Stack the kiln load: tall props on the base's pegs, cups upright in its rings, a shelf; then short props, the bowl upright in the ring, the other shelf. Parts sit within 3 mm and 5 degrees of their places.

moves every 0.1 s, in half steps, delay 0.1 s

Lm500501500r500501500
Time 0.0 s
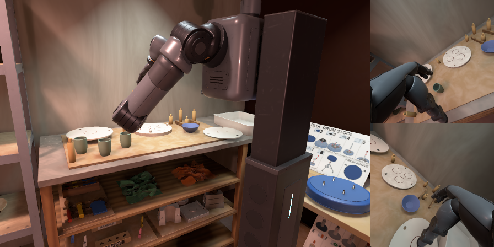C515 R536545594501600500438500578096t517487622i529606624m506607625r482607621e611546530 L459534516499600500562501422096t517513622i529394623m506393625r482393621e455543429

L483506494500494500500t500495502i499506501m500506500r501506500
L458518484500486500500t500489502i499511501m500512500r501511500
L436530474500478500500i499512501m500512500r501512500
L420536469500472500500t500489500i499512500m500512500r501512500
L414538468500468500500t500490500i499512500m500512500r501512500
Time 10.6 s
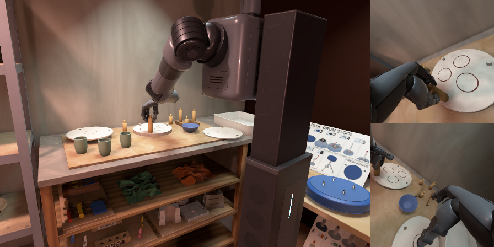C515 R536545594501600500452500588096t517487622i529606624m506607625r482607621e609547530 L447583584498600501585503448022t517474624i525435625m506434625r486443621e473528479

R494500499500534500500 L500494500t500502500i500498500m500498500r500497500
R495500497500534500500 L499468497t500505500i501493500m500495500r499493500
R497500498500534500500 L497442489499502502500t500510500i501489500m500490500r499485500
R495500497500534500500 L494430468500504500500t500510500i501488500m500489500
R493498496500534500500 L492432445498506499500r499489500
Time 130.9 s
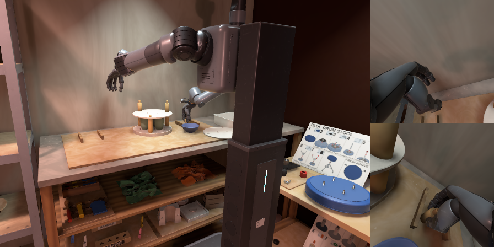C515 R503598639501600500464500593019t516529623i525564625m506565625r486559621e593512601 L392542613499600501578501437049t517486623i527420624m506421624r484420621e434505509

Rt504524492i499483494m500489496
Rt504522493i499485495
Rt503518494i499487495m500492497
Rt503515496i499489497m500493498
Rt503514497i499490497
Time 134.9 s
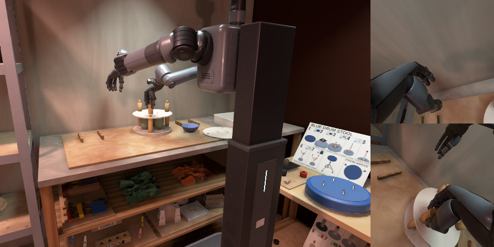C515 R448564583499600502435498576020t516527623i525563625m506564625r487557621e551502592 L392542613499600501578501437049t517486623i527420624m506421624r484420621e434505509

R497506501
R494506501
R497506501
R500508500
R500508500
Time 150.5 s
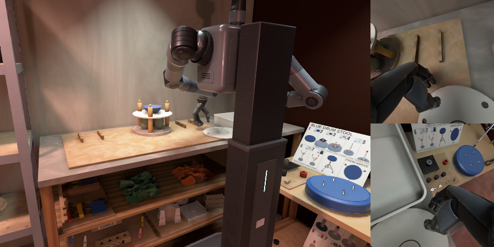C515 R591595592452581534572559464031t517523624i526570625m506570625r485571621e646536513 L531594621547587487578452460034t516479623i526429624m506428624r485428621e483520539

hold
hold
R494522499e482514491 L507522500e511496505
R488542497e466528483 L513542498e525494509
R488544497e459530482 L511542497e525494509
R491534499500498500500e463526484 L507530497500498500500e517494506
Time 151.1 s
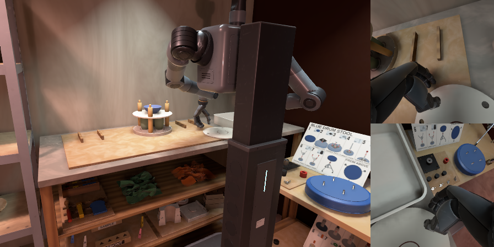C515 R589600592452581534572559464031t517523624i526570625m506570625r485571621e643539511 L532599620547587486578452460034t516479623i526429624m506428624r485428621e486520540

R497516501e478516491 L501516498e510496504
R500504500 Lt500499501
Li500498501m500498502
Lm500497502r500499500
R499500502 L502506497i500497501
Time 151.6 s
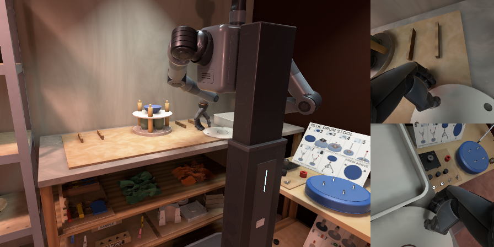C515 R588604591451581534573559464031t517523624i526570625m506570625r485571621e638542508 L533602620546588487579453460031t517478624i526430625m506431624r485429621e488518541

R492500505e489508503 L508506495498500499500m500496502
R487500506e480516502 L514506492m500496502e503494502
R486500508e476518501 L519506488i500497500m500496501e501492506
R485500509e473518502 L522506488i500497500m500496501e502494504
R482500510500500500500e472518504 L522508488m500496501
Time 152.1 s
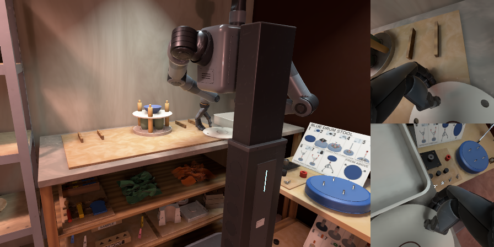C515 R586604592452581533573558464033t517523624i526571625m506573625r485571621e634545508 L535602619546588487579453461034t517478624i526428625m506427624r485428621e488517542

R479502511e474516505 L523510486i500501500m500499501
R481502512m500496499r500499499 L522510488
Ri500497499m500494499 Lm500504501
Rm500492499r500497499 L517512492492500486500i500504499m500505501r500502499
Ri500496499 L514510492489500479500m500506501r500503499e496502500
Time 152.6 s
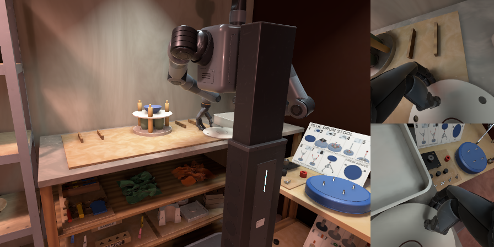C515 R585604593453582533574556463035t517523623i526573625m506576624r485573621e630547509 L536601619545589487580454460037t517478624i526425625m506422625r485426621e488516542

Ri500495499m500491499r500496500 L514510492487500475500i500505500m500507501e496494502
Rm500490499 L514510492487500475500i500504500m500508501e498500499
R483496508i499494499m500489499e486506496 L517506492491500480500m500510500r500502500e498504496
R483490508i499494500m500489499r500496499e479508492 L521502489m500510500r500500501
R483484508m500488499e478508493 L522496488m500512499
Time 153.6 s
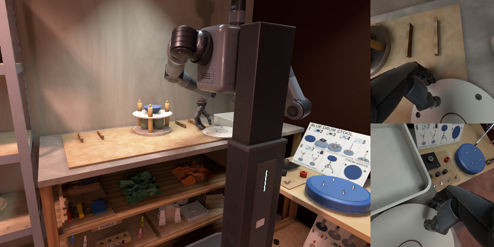C515 R585601593453582532574556463034t517523623i526571625m506574626r485571621e626549507 L535599619557580482572441464040t517478624i526425625m506418628r485429621e484513543

R487494506i499493498m500484495 L521494489i499507498m500525492
R483478508502498504500m500484495e481510500 L517478487499498494500m500526491
R477460514502492504500m500484495e469516504 L510462485499494494500i499507499m500527490
R467460527504480505500m500484495e480518528 L490464475497482493500m500527490
R457472539504470505500 L475474465497470493500m500528489
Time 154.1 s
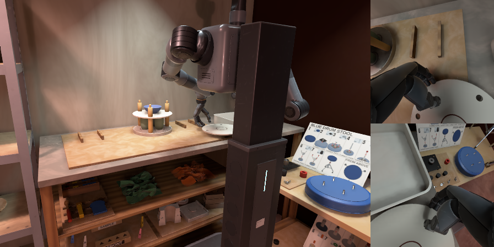C515 R584596595452583530576556467032t517523624i526570625m506573625r485570621e624550507 L532594618557581485574442467036t517478624i526428624m506421626r485428621e480511543

R448480545503464507500m500483495 L469482459497464493500m500528489
R445484546503462507500 L470486460497464493500m500528489
R442486544503462507500i500495499r500497499e508506574 L475486461498464492500m500529489
R439484545501462506500m500483494e509502581 L477486462498464492500m500529488
R434480546501462506500m500482494e494504581 L477482465500464493500m500530488
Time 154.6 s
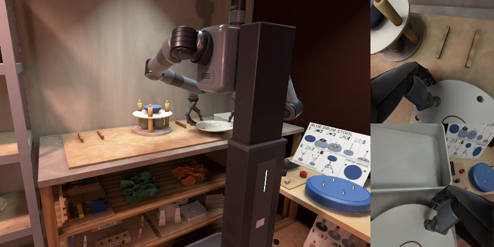C515 R575592605445583512583556494032t517523624i526570624m506573625r485570621e625553522 L517590610559581505581441494034t517478624i526430624m506424625r485428621e461510535

R427476546503462507500r500498500e483504581 L477476472500464493500i500502500m500530488
R420468549503462507500i500496499 L475466480500464493500m500530488
R417460550500464507500m500482494 L476456490500466493500i500501500
R420450549500472507500 L476446504501474491500i500500499m500531487e475478487
R425442548501480506500m500481494 L480438521503482492500i500499500e483470497
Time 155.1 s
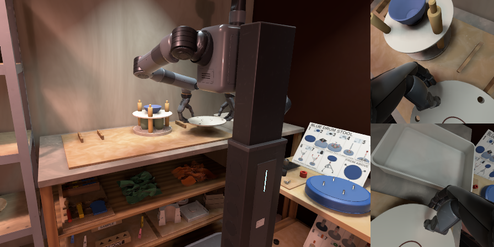C515 R560584619444582493580556521032t517523624i526570624m506572625r485570621e621553545 L504583605554581524578442521033t517478624i525432624m506425625r485428621e449508527

R429436545500486504500e452486581 L482430533501488494500i500498500
R433432543499490506500i500496500r500499500e469470587 L485428540501492494500i500497501
R436430542500492507500e487454593 L485426543504494493500
R437430541500492507500e493440595 L484424544504494493500
R436430538499492506500m500480493e491432591 L484424544503494492500i500499500
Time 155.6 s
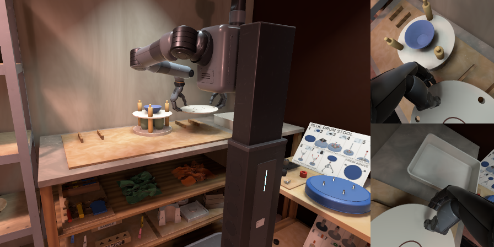C515 R546567633445583488578556529033t517523624i526571625m506573625r485571621e614546569 L492565614551581529576441529034t517478624i526429625m506426625r485428621e446499527

R435430537499492506500e485424585 L484424544504494493500
R430430537499492506500e479420579 L481424542504494493500
R426434532499492506500m500479493e472416572 L477428537504494493500
R415442520499490506500e464418562 L467436522504492493500
R403450508500488507500e453424553 L457446509504490493500
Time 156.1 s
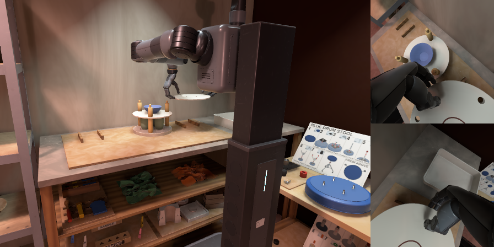C515 R531548646446583483575556535033t517523624i526571625m506573625r485570621e609520595 L478546623550581532573441534034t517478624i526428625m506426625r485428621e446489529

R394466493500486507500m500478492e441446538 L449462492504488493500
R389480478499486506500i500495499e429470524 L444476477506486494500
R386492467499486506500r500500501 L442488464505486496500
R389498459499486506500m500478492 L444496461503488495500
R391502456499486506500 L445498459504488493500
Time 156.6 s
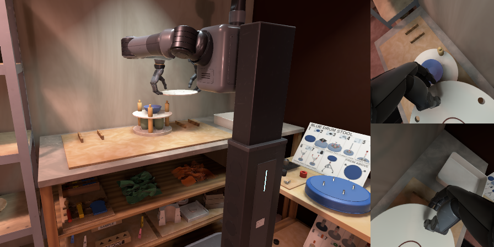C515 R509544645448583478571556542032t517523624i526570625m506572625r485571621e595511601 L459542616545581538569441542034t517478624i526428625m506426625r485428621e438487521

R391504456499486506500i500496499 L445498459506488494500
R389504455499486506500m500478492r500500499 L444498461505488496500
R390504453499486506500m500477492 L443498462503488495500
R390502453499486506500 L445500463503488495500e481496451
R393504452499486506500 L447502464505488496500e483494452
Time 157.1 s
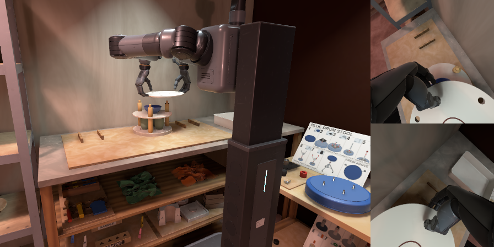C515 R485546638451583472566556550032t517523624i526570624m506572624r485571621e574509600 L438544603541581543564441550034t517478624i526428625m506426625r485428621e430487505

R401512455499488506500 L454506469505488496500e487498457
R413522458497488505500 L465516473505490496500e491506466
R438528466 L485524490e496506481
R465534473i500497499 L507530504
R479522480 L518516513
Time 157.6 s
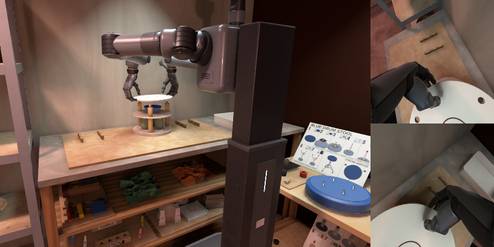C515 R467553632454583468561556556032t517523624i526570624m506571624r485571621e556507594 L423551593537581546559441555034t517478624i526428625m506427625r485428621e426488495

hold
hold
Ri500498500
R483496478497498505500
Rm500477492
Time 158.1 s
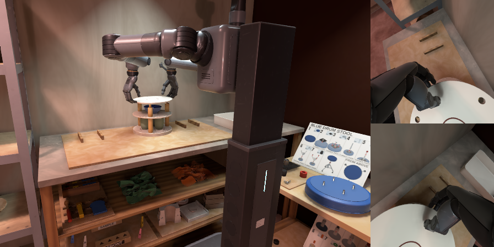C515 R467554632453583468561556556032t517523624i526570624m506571624r485571621e556507594 L424552593537581546559441555034t517478624i526428625m506427625r485428621e426488495

Lm500529488
hold
Ri500498500
hold
hold
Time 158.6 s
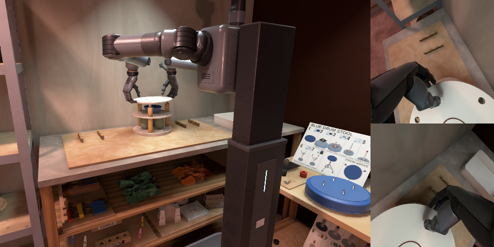C515 R467554632453583468561556556032t517523624i526570625m506571624r485571621e556507594 L424552593537581546559441555034t517478624i526428625m506427625r485428621e426488495

R483500478497498508500 L522492514507500497500
R483504478496498510500 L523490512506498499500
R484506476495498511500 L524490510506498501500
R484504476495496511500 L524490510505500503500
L524492510
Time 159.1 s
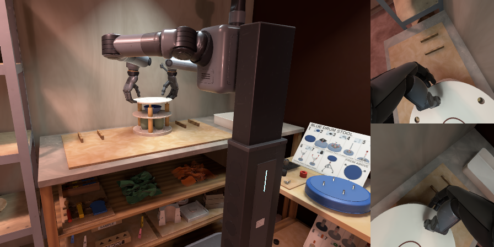C515 R467555632451581468559558556032t517523624i526571625m506571624r485571621e558509594 L424552592534582546561443556034t517478624i526428625m506427625r485428621e426488494

hold
hold
R483498478497500508500 L519494514
R483500478 L519496514508500498500
R483504478 L521500515
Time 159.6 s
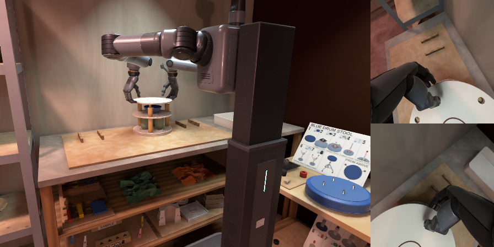C515 R467556631450580468558559556032t517523624i526571625m506571624r485571621e559510594 L424552592533582546561444556034t517478624i526428625m506427625r485428621e426488494

R483506478m500476492 L522502514
R482508479 L521504515
R482508479 L519506514
Rm500476491
hold
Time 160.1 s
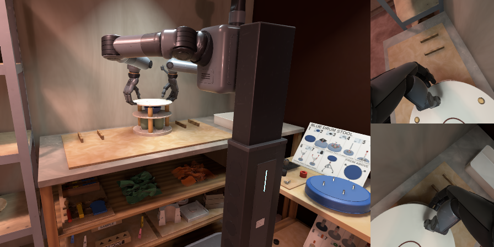C515 R467559631449580468558559556032t517523624i526570625m506571625r485571621e560511594 L424555592532582547562444556034t517478624i526428625m506427625r485428621e426489493

R482496479i500498500
hold
L521494515
R482500479e497496498 L521498515
R484506481 L523502517
R485508479 L523504517
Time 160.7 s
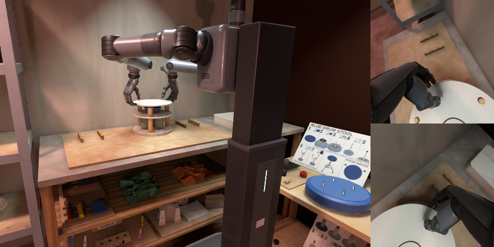C515 R467559631449580468558559557032t517523624i526570625m506571625r485571621e560511594 L424556592532582547562444556034t517478624i526428625m506427625r485428621e426489493

R485510479 L521504515
R487504483 L516502512
R490500486498500503500 L511498509504502498500
R492500490 L510498506
R495498492i500501500 L508496505504500498500
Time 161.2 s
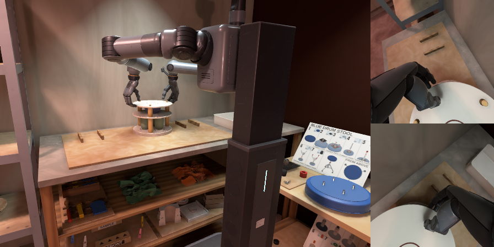C515 R468562632450580468558559556029t517523624i526569625m506568624r485571621e560511594 L423558591532583546562445556031t517478624i526428625m506432624r485428621e426490494

R497496493498500503500m500481492 L505496503m500521490
R497496493499500502500i500502500m500484493 L505496503503500499500m500517491
R498496496m500487494 L503496502502500501500m500513493
R499496497m500490496 L502496501m500510495
R507496504m500494498 L494496491m500495503
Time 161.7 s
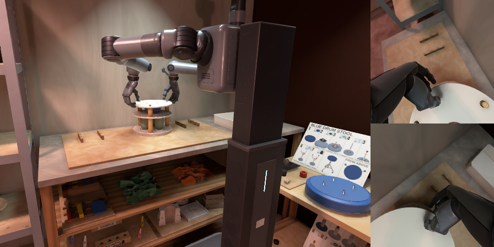C515 R469562632449580468557559556024t517523624i526571625m506556619r485571621e561512594 L423558591532582547563445555022t517478624i526428625m506450616r485428621e426490493

R515498514m500499500 L484498483m500484508
R511496512m500502500 L489498488m500481507
Rm500509503 Lm500487504
Rm500514504
Rm500512504
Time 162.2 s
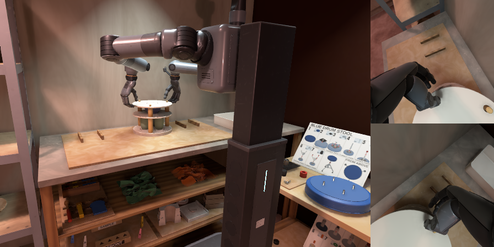C515 R471561634449580468557560556027t517523624i526571625m506561622r485571621e562512595 L421558589532582547562444555032t517478624i526428625m506430624r485428621e425490491

R500496500t500499500i500501500m500508502r500501500 L500494500t500502500i500499500m500498500r500499500
R505470496501500498500t500493500i501507500m500510501r499507500 L500466493t500507500i501493500m500493500r499493500
R512444491t500488500i501512500m500513500r499512500 L500436481497502501500t500513500i501488500m500488500r499488500
R533436478501498494500t500484500i501516500m500516500r499515500 L498430454490504501500t500516500i501484500m500484500r499485500
R554444466501496491500t500484500i501515500m500515500r499515500 L498442428486506500500t500515500i501486500m500485500r499486500
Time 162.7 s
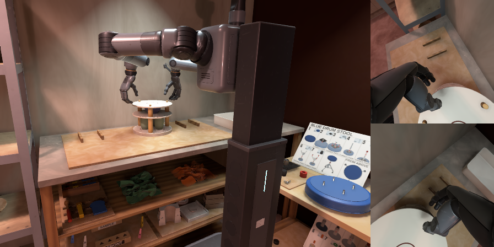C515 R474552632451581468559558557054t517512624i527583625m506582625r484583621e566510597 L420547584532584544563447556056t517490624i527416625m506417625r484416621e424485487

R568458460500494488500m500510500e557500519 L497456418486506500500
R572472456500494486500e563492520 L497470418484506499500m500496500
R568480455500494486500m500502500r500502500e562476522 L497480430486506500500
R562486461500494488500e559464523 L497484448488504500500
R552488469499496490500e548462518 L498492473
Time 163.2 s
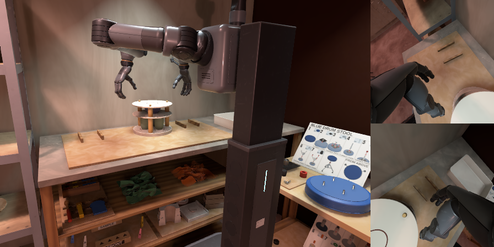C515 R490544621460586467561551560075t517501624i528592625m506592625r483593621e579508601 L420540565533589533566454559075t516499624i528408625m506407625r483407621e424478475

R541490476498496492500e535468512 L499498490
R522494488e519478507
R507500497499498497500
hold
R498500499
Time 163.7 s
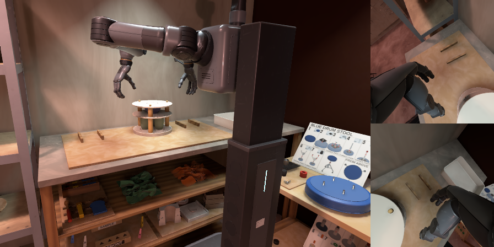C515 R498543617465587466562549561075t517501624i528592625m506593625r483593621e587501604 L419539563533589531566455560075t516499624i528408625m506407625r483407621e424477472

hold
hold
hold
hold
hold
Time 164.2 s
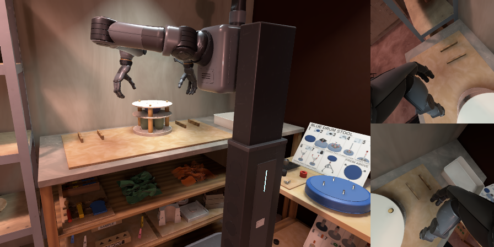C515 R498543617465587466562549561075t517501624i528592625m506593625r483593621e587501604 L419539563533589531566455560075t516499624i528408625m506407625r483407621e424477472

hold
hold
hold
hold
hold
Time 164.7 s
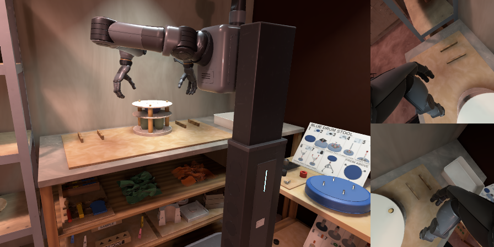C515 R498543617465587466562549561075t517501624i528592625m506593625r483593621e587501604 L419539563533589531566455560075t516499624i528408625m506407625r483407621e424477472

done
